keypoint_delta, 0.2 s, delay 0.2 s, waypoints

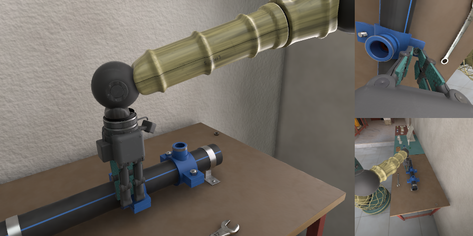R -116 355 479, 0 100 -1, 56 -1 -83, 16. Camera 453, -2 37 93, 100 4 0

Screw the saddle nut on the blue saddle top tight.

R500500501498500504505500494
